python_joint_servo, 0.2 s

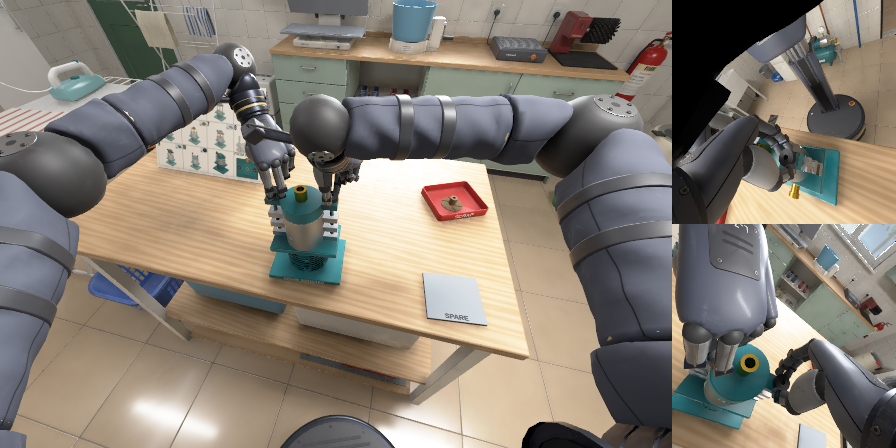R joints 99 22 -89 108 63 -100 102, 525 -41 237, 0 1 -100, 94 -33 0, 18, tips 15 29 124, 24 61 125, 7 64 125, -10 41 56, -22 41 52. L joints 96 13 -90 49 128 -110 -111, 555 77 237, 0 -1 -100, 90 43 -1, 19, tips 15 -29 124, 24 -63 125, 5 -63 125, -10 -43 56, -22 -42 51. Torso joints 756. Base. Head -6 48. Camera 130 -8 586, 67 -7 -74, -11 -99 0
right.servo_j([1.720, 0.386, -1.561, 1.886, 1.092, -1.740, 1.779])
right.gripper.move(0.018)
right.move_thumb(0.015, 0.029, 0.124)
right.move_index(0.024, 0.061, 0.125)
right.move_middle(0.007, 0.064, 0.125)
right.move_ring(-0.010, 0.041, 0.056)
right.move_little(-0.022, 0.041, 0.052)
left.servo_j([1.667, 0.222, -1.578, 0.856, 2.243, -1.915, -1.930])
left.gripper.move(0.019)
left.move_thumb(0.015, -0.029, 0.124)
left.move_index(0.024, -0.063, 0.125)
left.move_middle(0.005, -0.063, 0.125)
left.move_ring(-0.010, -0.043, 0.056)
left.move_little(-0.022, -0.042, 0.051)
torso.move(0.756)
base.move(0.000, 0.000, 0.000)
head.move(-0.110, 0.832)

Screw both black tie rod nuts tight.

right.servo_j([1.779, 0.348, -1.625, 1.857, 1.156, -1.764, 1.901])
right.gripper.move(0.005)
right.move_thumb(0.015, 0.031, 0.124)
right.move_index(0.024, 0.061, 0.124)
right.move_middle(0.006, 0.063, 0.124)
right.move_ring(-0.011, 0.042, 0.056)
right.move_little(-0.021, 0.041, 0.052)
left.servo_j([1.671, 0.185, -1.587, 0.818, 2.215, -1.979, -2.032])
left.gripper.move(0.006)
left.move_thumb(0.015, -0.030, 0.124)
left.move_index(0.024, -0.063, 0.126)
left.move_middle(0.005, -0.064, 0.125)
left.move_little(-0.021, -0.041, 0.051)
